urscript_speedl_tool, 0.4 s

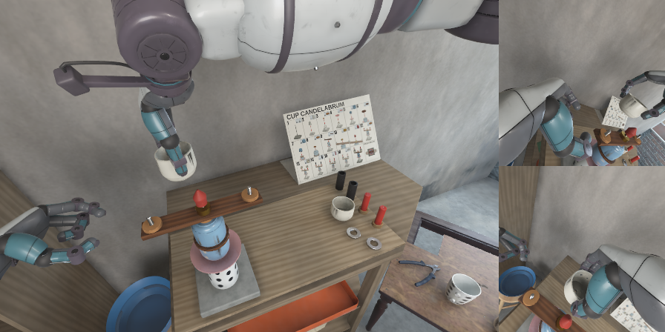R -171 232 370, 0 100 0, -47 0 88, 63, tips 21 16 153, 34 99 154, 9 100 154. L -329 326 281, 88 37 31, 33 0 -94, 36, tips 23 -19 142, 23 -97 143, 9 -54 93. Camera 652, -6 59 80, 100 10 0

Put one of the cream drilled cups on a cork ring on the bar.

speedl(in_tool([0.178, -0.071, -0.002, 0.00, 0.00, 0.00]), a=5) # right
rq_move(150) # right
set_thumb([0.000, 0.000, 0.000]) # right
set_index([0.000, 0.000, 0.000]) # right
set_middle([0.000, 0.000, 0.000]) # right
speedl(in_tool([0.000, 0.000, 0.000, 0.00, 0.00, 0.00]), a=5) # left
rq_move(177) # left
set_thumb([0.000, 0.000, 0.000]) # left
set_index([0.000, 0.000, 0.000]) # left
set_middle([0.000, 0.000, 0.000]) # left
